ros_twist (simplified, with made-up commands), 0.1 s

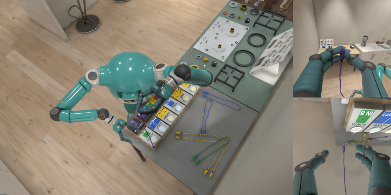R 431 33 147, 43 72 -55, -86 50 -1, 66, tips 0 -42 146, 12 41 147, -12 41 146. L 492 165 666, 64 -76 -9, -76 -65 0, 7, tips 0 12 145, 12 -11 146, -12 -12 146. Base. Camera 881 305 1475, -47 -13 -87, -2 99 -13

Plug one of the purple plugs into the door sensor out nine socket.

right_twist: {linear: {x: 0.099, y: 0.165, z: -0.037}, angular: {x: -0.08, y: 0.02, z: 0.00}}
right_gripper: {position: 0.043}
right_thumb: {thumb_x: 0.000, thumb_y: 0.013, thumb_z: 0.001}
right_index: {index_x: 0.000, index_y: -0.014, index_z: 0.000}
right_middle: {middle_x: 0.000, middle_y: -0.014, middle_z: 0.000}
left_twist: {linear: {x: 0.000, y: 0.000, z: 0.000}, angular: {x: 0.00, y: 0.00, z: 0.00}}
left_gripper: {position: 0.000}
left_thumb: {thumb_x: 0.000, thumb_y: 0.000, thumb_z: 0.000}
left_index: {index_x: 0.000, index_y: 0.000, index_z: 0.000}
left_middle: {middle_x: 0.000, middle_y: 0.000, middle_z: 0.000}
cmd_vel: {linear: {x: 0.000, y: 0.000}, angular: {z: 0.00}}
